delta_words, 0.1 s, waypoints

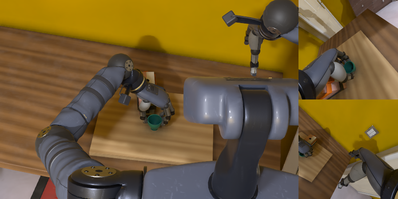R 286 795 950, 0 100 0, 5 0 100, 96, tips 15 -12 123, 21 106 124, 4 106 125, -13 107 122, -28 104 102. L 59 1108 1009, 0 100 0, -100 0 4, 37, tips 15 -20 124, 21 -72 126, 4 -72 125, -12 -67 122, -27 -69 109. Base. Camera 1961, 3 71 70, 100 -4 0

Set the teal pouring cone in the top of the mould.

R left 1 L up 6 tipaway 0 close 17t503467490i499519494m500512497r500502500l500502500 B500500500
